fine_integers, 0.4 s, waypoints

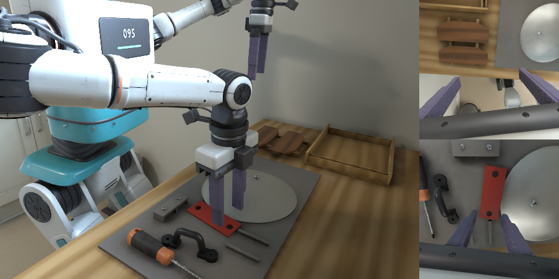R 481 -169 57, 3 8 -100, 37 92 9, 53. L 431 256 275, 0 0 -100, 0 -100 0, 128. Base. Camera 600 -634 416, -31 87 -39, 94 35 3
48106,-16872,5655,5938,30646,1363,5341,43105,25644,27530,31411,3,-1,12800,0,0,0

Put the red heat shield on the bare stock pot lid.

48195,-16719,4452,5965,30614,1337,5341,43103,25664,27525,31416,0,1,12800,-6,-1,1
